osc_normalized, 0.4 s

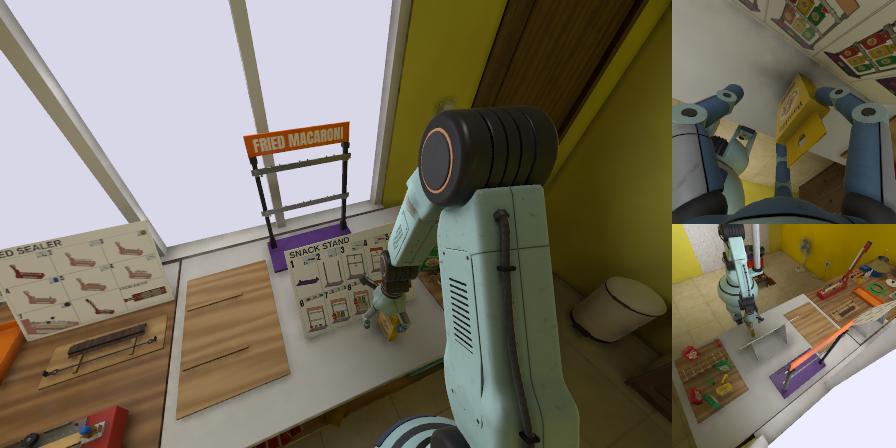R 341 -87 878, 0 -1 -100, 1 -100 1, 87, tips 0 -58 147, 43 22 147, -43 22 147. Base. Camera 47 180 1578, 70 -26 -66, -35 -94 0

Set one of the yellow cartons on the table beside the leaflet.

[-0.001, 0.001, -0.014, 0.000, 0.000, 0.000, -0.02, 0.000, 0.000, 0.000, 0.000, 0.000, 0.000, 0.000, 0.000, 0.000, 0.000, 0.000, 0.000]
